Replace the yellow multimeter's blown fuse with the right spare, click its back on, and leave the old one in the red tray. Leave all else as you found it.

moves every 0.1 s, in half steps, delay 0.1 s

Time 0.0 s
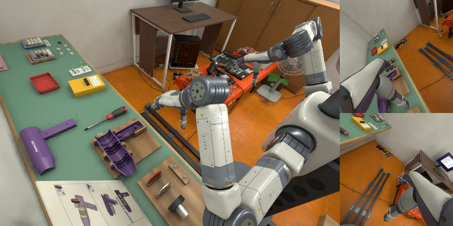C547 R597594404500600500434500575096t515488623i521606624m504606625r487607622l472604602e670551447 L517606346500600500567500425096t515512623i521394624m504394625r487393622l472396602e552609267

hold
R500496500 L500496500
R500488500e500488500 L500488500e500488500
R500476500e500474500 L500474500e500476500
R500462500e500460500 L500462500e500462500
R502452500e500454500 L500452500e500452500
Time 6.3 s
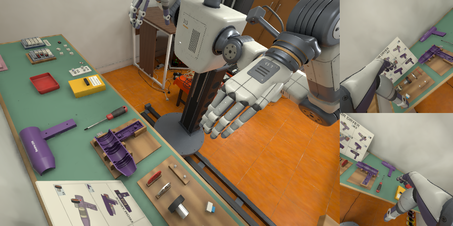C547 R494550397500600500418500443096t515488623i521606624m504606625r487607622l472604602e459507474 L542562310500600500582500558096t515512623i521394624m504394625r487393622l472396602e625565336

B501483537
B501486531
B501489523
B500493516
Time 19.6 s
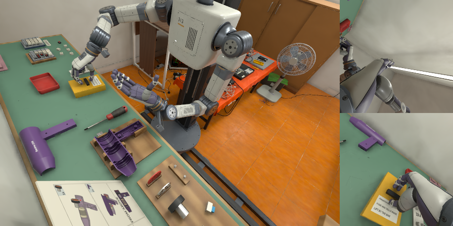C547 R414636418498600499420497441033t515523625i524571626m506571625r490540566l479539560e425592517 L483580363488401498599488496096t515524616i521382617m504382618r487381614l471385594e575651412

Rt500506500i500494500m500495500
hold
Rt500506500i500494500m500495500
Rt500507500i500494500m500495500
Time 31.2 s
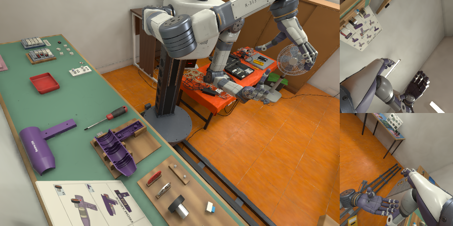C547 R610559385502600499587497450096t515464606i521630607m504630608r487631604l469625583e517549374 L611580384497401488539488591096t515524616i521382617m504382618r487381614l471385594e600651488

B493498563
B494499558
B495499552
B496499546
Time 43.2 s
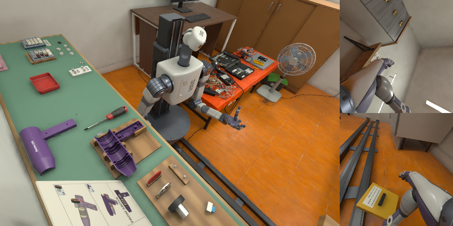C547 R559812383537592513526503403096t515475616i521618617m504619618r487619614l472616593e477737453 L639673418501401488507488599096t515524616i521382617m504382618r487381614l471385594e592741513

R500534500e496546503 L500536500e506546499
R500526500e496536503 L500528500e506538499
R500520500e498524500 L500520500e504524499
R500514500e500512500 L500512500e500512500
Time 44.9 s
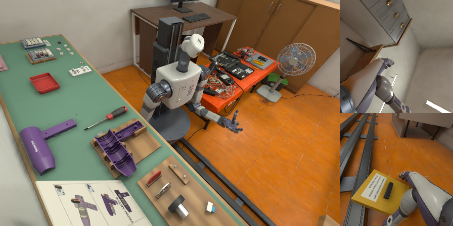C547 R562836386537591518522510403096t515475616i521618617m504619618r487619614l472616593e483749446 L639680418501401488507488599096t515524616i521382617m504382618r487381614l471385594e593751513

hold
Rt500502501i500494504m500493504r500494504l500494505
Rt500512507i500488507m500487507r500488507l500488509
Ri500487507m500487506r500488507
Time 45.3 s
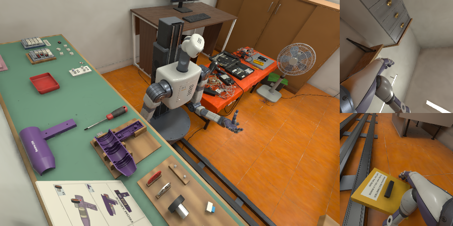C547 R562837386536591518522510403096t515476616i521617617m504618619r487618615l472615594e484749447 L639680418501401488507488599096t515524616i521382617m504382618r487381614l471385594e593751513

Ri500487505m500488504r500488504l500491506
Rt500508503i500489503m500489501r500488501l500491505
Rt500510503i500498501m500501500r500498501l500498501
Rt500534505i500490502m500498500r500498501
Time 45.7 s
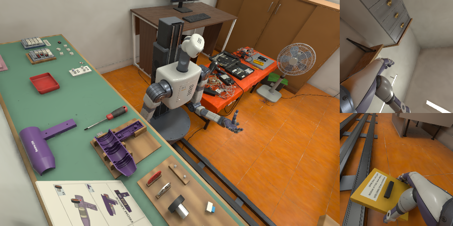C547 R562837386536591517522510403096t516484622i521604624m504603625r487604621l472602604e484749447 L639680418501401488507488599096t515524616i521382617m504382618r487381614l471385594e593751513

Rt501556502i500480504m500492501r500500501l500502499
Rt501559498i499472504m500486501r501492502
Rt501559497i499467505m500479501r501489502l500497502
Ri499463505m501477501r501491502l500495502
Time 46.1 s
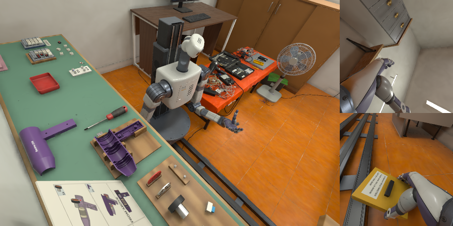C547 R562837386537591518522510403096t516492624i521607623m504607625r487608621l472603603e484749447 L639680418501401488507488599096t515524616i521382617m504382618r487381614l471385594e593751513

Rt501558497l500496502
Rm501478501r501489503l500499501
hold
R500500498
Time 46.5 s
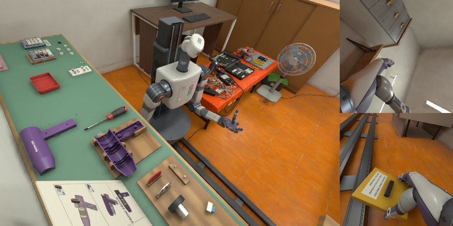C547 R562837386537591518522510403096t516490624i521606624m504606625r487607621l472600604e483749446 L639680418501401488507488599096t515524616i521382617m504382618r487381614l471385594e593751513

R498492498
R495480495
R493462491
R490450487500500500500
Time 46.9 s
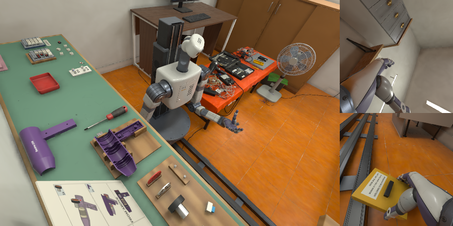C547 R562836386536591518522510403096t516490624i521606624m504605625r487606622l472599605e483749447 L639680418501401488507488599096t515524616i521382617m504382618r487381614l471385594e593751513

R488446490
R488444490
R488446490
R491458491t500560497m501479500r501491502l499501500
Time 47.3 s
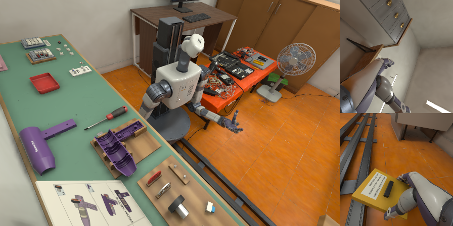C547 R560826383536592518522510403096t516490624i521606624m504605625r487606622l472599605e477747447 L639680418501401488507488599096t515524616i521382617m504382618r487381614l471385594e593751513

R495476495
hold
hold
hold
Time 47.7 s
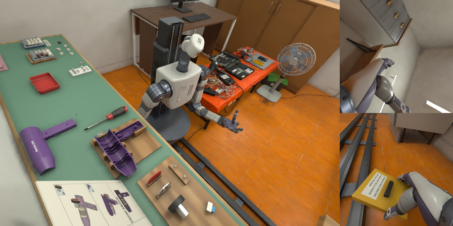C547 R559820382536592518522510403096t516490624i521606624m503605625r487606622l472600604e474746446 L639680418501401488507488599096t515524616i521382617m504382618r487381614l471385594e593751513

R500496500 L500498500
R500492500t499559497 L500494500
R500486500e498486498 L500486500e500486500
R500478500e498476498 L500480500e498476500
R500470500e500466498 L500472502e496468501
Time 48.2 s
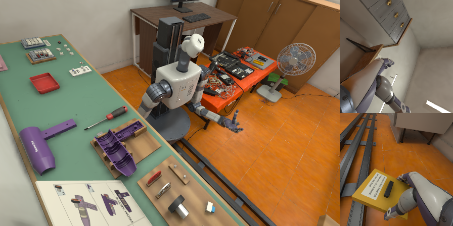C547 R559819382536592518522510403096t515490624i521606624m503605625r487607622l472601604e474746446 L639679418501401488507488599096t515524616i521382617m504382618r487381614l471385594e594750513

R500464500e500464498 L500468502e498464500
R500456500e498458500 L500458500e500458500
R500450500e498454500 L500450500e502454500
R500446500e496452501 L500446500e504454499
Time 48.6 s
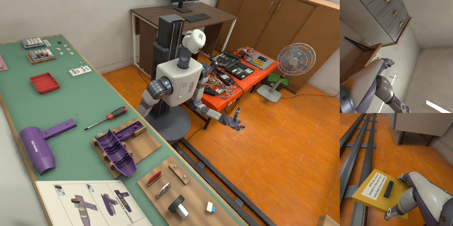C547 R559813382536592518522510403096t514490624i521606624m503605625r487607622l472601604e474739446 L639673418501401488507488599096t515524616i521382617m504382618r487381614l471385594e593743513

R500442500e494452501 L500442500e504454499
R500446500e496452501 L500448500e502454500
R500448500e498452500 L500452500e500454500
R500452500t501559498m502479501r502490502l498499500e500452500 L500456500e500454502
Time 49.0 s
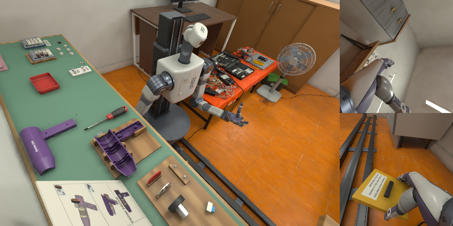C547 R559802382536591518522510403096t514490624i521606624m503605625r487607622l472601604e473730446 L639662418501401488507488599096t515524616i521382617m504382618r487381614l471385594e594734512

R500452500e500452500 L500454500e500454502
R500452500e500452500 L500454500e500452500
R500452500e498452498 L500452500e498452500
R500448500e498452498 L500452500e500452500
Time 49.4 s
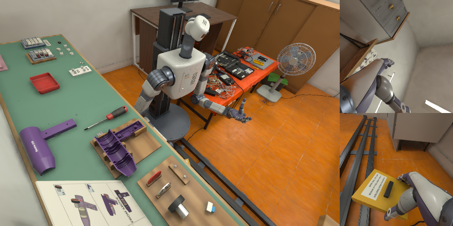C547 R559793382536592518522510403096t514490623i521605624m504605626r488606622l472601604e473721446 L639653418501401488507488599096t515524616i521382617m504382618r487381614l471385594e594725512

R500452500e498452498 L500454502e498454500
R500454500e500454500 L500456502e498454500
R500452500e500452500 L500452500e500454500
R500450500t502559498i498465504m501480500r501490502e500452500 L500452500e500452500
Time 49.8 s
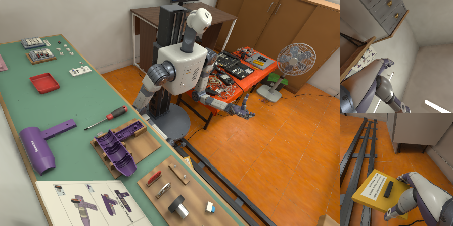C547 R559784383536592518522510403096t514489623i521605624m504605626r488606622l472601604e473711446 L639644418501401488507488599096t515524616i521382617m504382618r487381614l471385594e594716512

R500452500e500452500 L500454500e500452500
R500452500e498452500 L500454500e500452500
R500450500e498452498 L500452500e500452500
R500450500e498452498 L500452500e500452500
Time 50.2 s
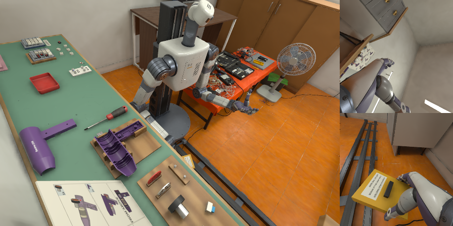C547 R559775383536592518522510403096t515489623i521605624m504605626r487606622l472601604e473702446 L639635418501401488507488599096t515524616i521382617m504382618r487381614l471385594e594707512

R500454500e500452500 L500454502e498452500
R500452500e500452500 L500454500e500454500
R500450498e498452500 L500452500e500454500
R500450500e498452500 L498452500e500454500
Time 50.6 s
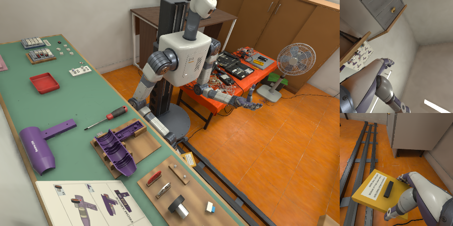C547 R559766382536592518522510403096t515489623i521605624m504605626r487606622l472601604e474693446 L639626418501401488507488599096t515524616i521382617m504382618r487381614l471385594e594698512

R500452500e498454500 L498452500e500454500
R500452500e498454500 L500454500e500454500
R500452500e498452500 L500454500e500454500
R498452500e498452500 L500454502e500454500
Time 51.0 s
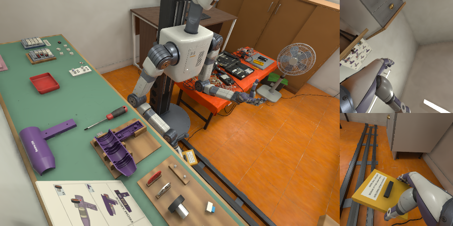C547 R559757382536591518522510403096t515489623i521605624m504605626r487606622l472600604e473684446 L639617418501401488507488599096t515524616i521382617m504382618r487381614l471385594e594689512

R500454500e498454500 L500456502e500454500
R500452500e498454498 L500454500e500454500
R500452500e498454498 L500454500e500454500
R500452500t503559498m502480500r501490502l499499501e498454500 L500454500e500454500
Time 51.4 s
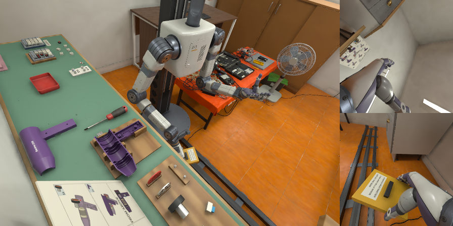C547 R559748382536592518522510403096t515489623i521605624m504605626r487606622l472600604e473675446 L639608418501401488507488599096t515524616i521382617m504382618r487381614l471385594e594680512

R500454500e500454500 L500456500e500454500
R500452500e500454500 L500454500e500454500
R500452500e500452500 L500454500e500454500
R500452500e498454500 L500454502e500454500
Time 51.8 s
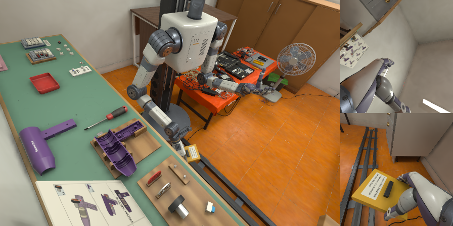C547 R559739382536592518522510403096t516489623i521605624m504605626r487606622l472600604e473667446 L639599418501401488507488599096t515524616i521382617m504382618r487381614l471385594e594671512

R500454500e500454500 L500456502e500454500
R500452500e498454498 L500454500e500454500
R500454500e498454498 L500454500e500454500
R500454500e498454498 L500456500e500454500
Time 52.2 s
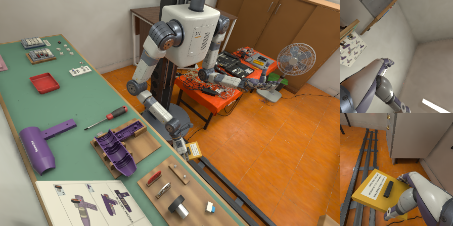C547 R559731382536592518522510403096t516489623i521605624m504605626r487606622l472600604e473658446 L639591418501401488507488599096t515524616i521382617m504382618r487381614l471385594e594663513

R500460500t501558498e502454500 L500462500e496454501
R500464500e504456499 L500466500e494454501
R500472500e502466500 L500474500e494464501
R500478500e500478500 L498480502e498478500
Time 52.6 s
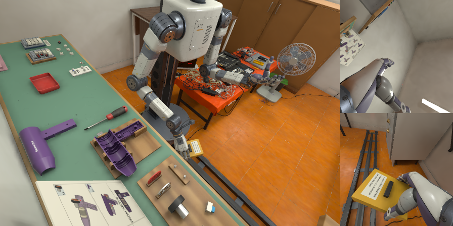C547 R559723382536592518522510403096t516489623i521605624m504605626r487606622l472600604e474649446 L639583418501401488507488599096t515524616i521382617m504382618r487381614l471385594e593654513

Re498490500 L500488500e500490500
L500494500
hold
hold
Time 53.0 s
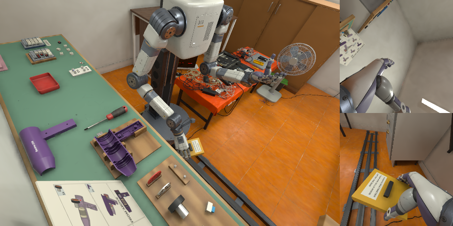C547 R559721382536592518522510403096t516489623i521605624m504605626r487606622l472600604e474646446 L639581418501401488507488599096t515524616i521382617m504382618r487381614l471385594e593651513

Rt500558498r501490502
R498496500
hold
R502496500
R510494499500498500500
R521492495500496500500
R535488493500492500500
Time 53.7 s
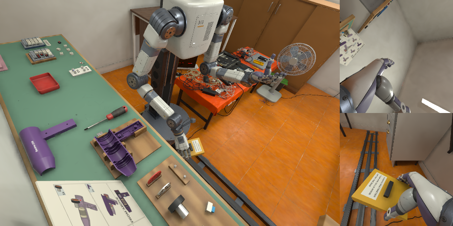C547 R560720382536592518523510403096t516489623i521605624m504605626r487606622l472600604e474646446 L639581418501401488507488599096t515524616i521382617m504382618r487381614l471385594e593651512

R547482489498490500500e529510480
R559476489498486500500e537510474
R571472490498482500500e542510468
R581464488498478500500
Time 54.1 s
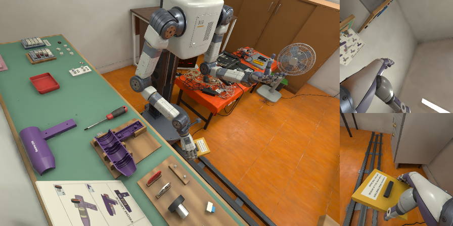C547 R569717381534592520530510405096t516489623i521605624m504605626r487606622l472600604e479648442 L639580418501401488507488599096t515524616i521382617m504382618r487381614l471385594e593651512

R587458485496474501500t499558498r501489502
R591450487496470503500
R595440488496468503500
R598432490496464501500
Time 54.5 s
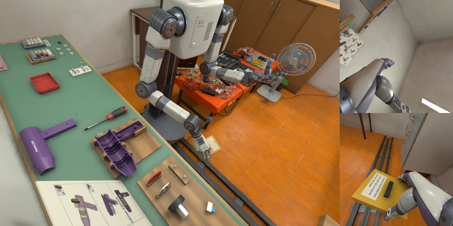C547 R586709379529593524546508412096t515489623i521605624m504605626r487606622l472600604e488649432 L639581418501401488507488599096t515524616i521382617m504382618r487381614l471385594e593651512

R596424492496460501500e552484414
R592416493496456501500e553474403
R586408494496454501500e552466401
R580402494496452499500e552458401
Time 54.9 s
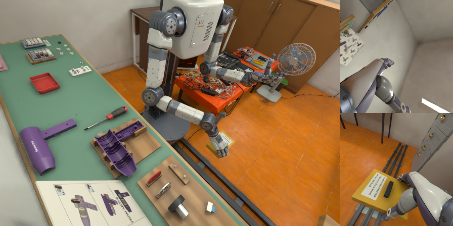C547 R604695377521594528568506427096t515489623i521605624m504605626r487606622l472600604e499646416 L639580418501401488507488599096t515524616i521382617m504382618r487381614l471385594e593651512

R572394496496450499500e552448401
R564388495496448499500e552438401
R554380496496446499500e551430406
R546372493496444499500e551420408
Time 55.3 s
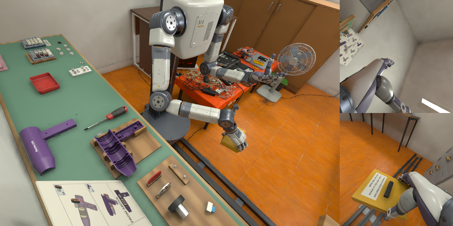C547 R617675377511595530589504454096t515489623i521605624m504605626r487606622l472600604e509637397 L639580418501401488507488599096t515524616i521382617m504382618r487381614l471385594e593651512

R535366493496442499500e548412412
R525364492495444497500e543406419
R515360492495444497500e538402428
R507356491495446497500e535396434
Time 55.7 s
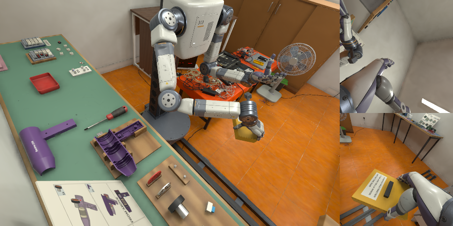C547 R623650376501596528599502490096t515489623i521605624m504605626r487606622l472600604e519621381 L639581418501401488507488599096t515524616i521382617m504382618r487381614l471385594e593651512

R499356490497446496500e532394443
R490356489497450494500e525392450
R482358490497452494500e520390457
R478360491497454496500t500557499e517392467
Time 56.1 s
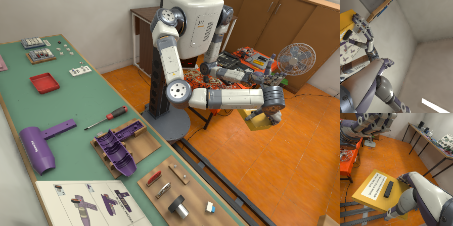C547 R622623373494597524597500525096t515489623i521605624m504605626r487606622l472600604e525601369 L639580418501401488507488599096t515524616i521382617m504382618r487381614l471385594e593651512

R475364494499456496500e516394473
R473370494499460496500e511398480
R469378496499464496500e506402485
R467384499500466498500e507410493
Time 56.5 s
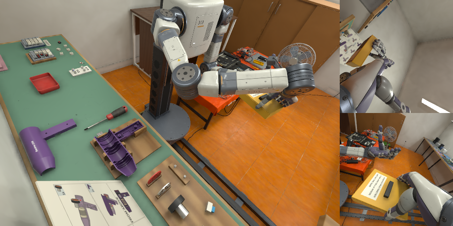C547 R617598372490597520586498551096t515489623i521605624m504605626r487606622l472600604e527581364 L639581418501401488507488599096t515524616i521382617m504382618r487381614l471385594e593651513

R468392501500470498500e507416495
R470402502500472498500e506424501
R470412502500476498500e498430502
R472420502500478498500e499438504
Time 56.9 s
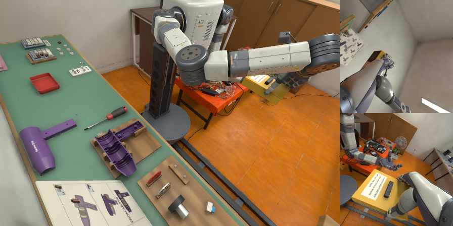C547 R611578372488598517574497567096t515489623i521605624m504605626r487606622l472600604e528564362 L639581418501401488507488599096t515524616i521382617m504382618r487381614l471385594e593651513

R476430503500482498500e501448506
R478444503500484498500e501458506
R482456505502488500500e501468506
R488466502502492500500e501472504
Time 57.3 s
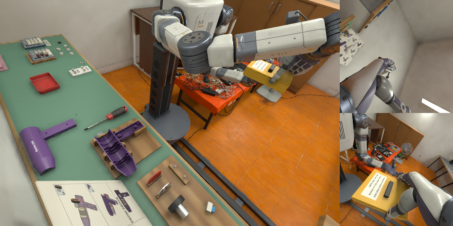C547 R606566372488598515565496576096t515489623i521605624m504605626r487606622l472600604e528554363 L639581418501401488507488599096t515524616i521382617m504382618r487381614l471385594e593651513

R492478501500494500500
hold
hold
hold
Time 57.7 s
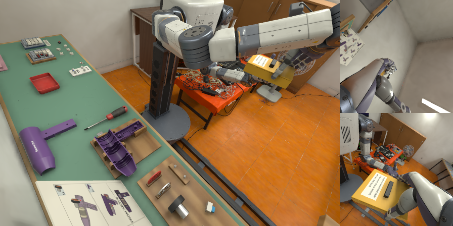C547 R605563373488598515562496578096t515489623i521605624m504605626r487606622l472600604e528550364 L639580418501401488507488599096t515524616i521382617m504382618r487381614l471385594e593651512

R517498520 L500500500500506500500
R536496539500502502500 L500500502500514500500
R560496566 L500500502500524500500
R574496580t501557499r501489502l499500500e554490524 L502500502500530500500
R582496589e563486531 L502500500500532500500
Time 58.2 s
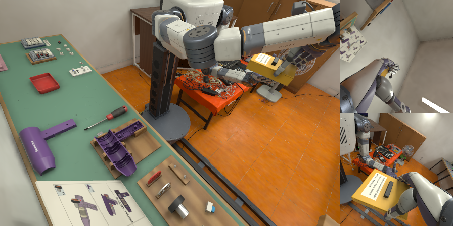C547 R611562379487598515563496577096t515489623i521605624m504605626r487606622l472600604e533550366 L639580418500401488515488598096t515524616i521382617m504382618r487381614l471385594e597650514

R584496591e570484538 L502500500500534500500
R586496593e575486546 L500500500500534500500
R587496595e576486552 L500500502500534500500
R584498593500502500500e575488556 L500500502500526500500
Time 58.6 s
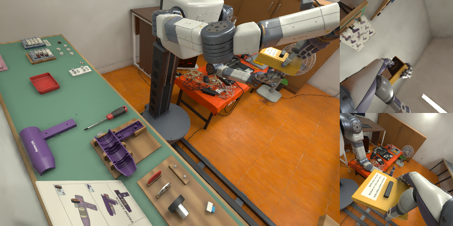C547 R624562394487598515563496578096t515489623i521605624m504605626r487606622l472600604e546547373 L639581418498401488534488593096t515524616i521382617m504382618r487381614l471385594e606649515

R579504585e571490558 L500500500500520500500
R560522564
R536540539
R514550514
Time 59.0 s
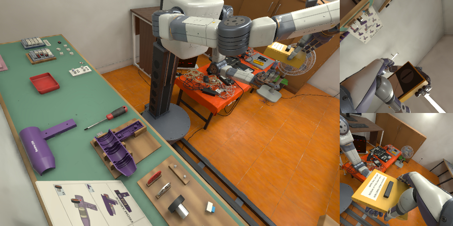C547 R642563413487598515564497577096t515489623i521605624m504605626r487606622l472600604e559546383 L639581418496401489549489586096t515524616i521382617m504382618r487381614l471385594e612648515

R502546502502500500500
R498540498 L500500500
R498532500
R500520502
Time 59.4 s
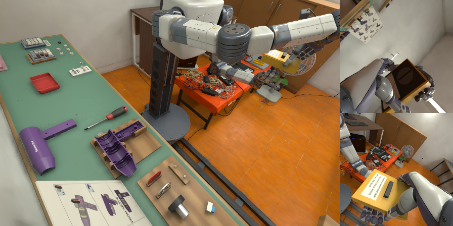C547 R643573414487598516564496577096t515489623i521605624m504605626r487606622l472600604e560552382 L639581418496401489549488586096t515524616i521382617m504382618r487381614l471385594e612648515

hold
hold
hold
Lt500492505i500513507m500512507r500512507l501511508
Lt500488507
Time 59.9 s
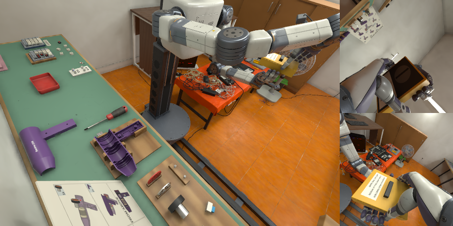C547 R643575415487598516564496577096t515489623i521605624m504605626r487606622l472600604e560553382 L639581418496401489549488586096t515524616i521382617m504382618r487381614l471385594e612648515

R498498500 Li500513507m500512506r500512506l500511507
Li500500499m500512502r500512502l500510506
Lt501488504i500506502m500501500r500504500l500502502
Lt502466506i499518505m500505500r500501500
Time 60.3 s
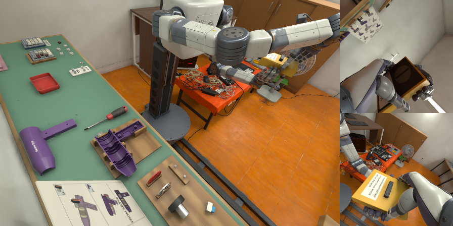C547 R643575415487598516564496577096t515489623i521605624m504605626r487606622l472600604e559553381 L639581418496401489549488586096t514517621i521390622m504395625r487396622l472398603e612648515

Lt503445503i499528506m500511501r500503501
Lt503441500i499533506m500516501r501509502
Li499535506m500518501r501512502
Rt502557500m501481500r501488502
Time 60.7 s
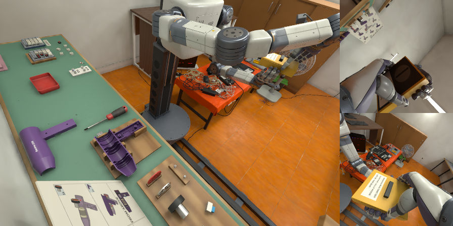C547 R643575414487598515564496577096t515489623i521605624m504604626r487605622l472600604e559553381 L639581418497401489549489586096t515508624i521389622m504394625r487395621l472400604e612648515

hold
Lt501447498i500536506
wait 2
B501500496
B501500490
B502500483
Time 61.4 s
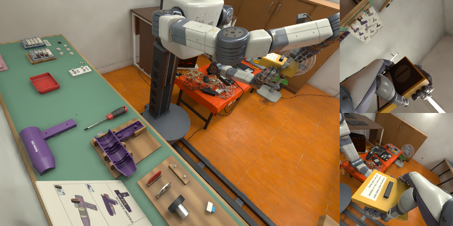C547 R643575414487598515564497577096t515488623i521604625m503604626r487605622l472600604e559553381 L639581418496401489550488586096t515508624i521390622m504394625r487396621l472399604e612648515

Lt501448499 B503500476
B505500469
B506500461
B507501455
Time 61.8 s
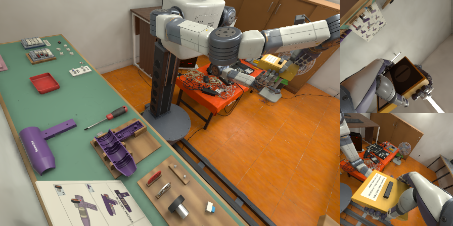C547 R638575405488598516570497572096t515488623i521604625m503604626r487605622l472600604e553553379 L634581409496401489556488582096t515509623i521390622m504394625r487396621l472399604e614648509

B508501448
B509501443
Lt501448499i499536506 B510502437
B510503432
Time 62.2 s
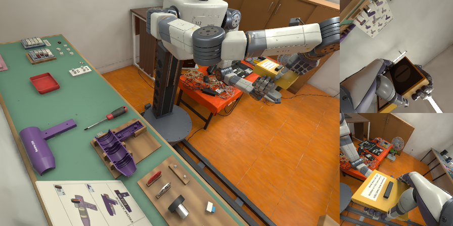C547 R625575388491598518580497560096t515488623i521604625m503604626r487605622l472600604e538553375 L622581392494401490568488573096t515509623i521390622m504394625r487396621l472399604e618648495

B511503428
B512504423
B512505420
Lt500449499m501517501r500511502 B512506418
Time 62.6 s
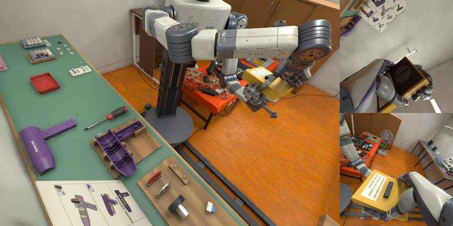C547 R605575368495598520591496542096t515488623i521604625m503604626r487605622l472600604e518553374 L603581373492401491581488557096t515509623i521391622m504395625r487397622l472399604e620648475

B512506415
B512507412
B511509411
B511509411
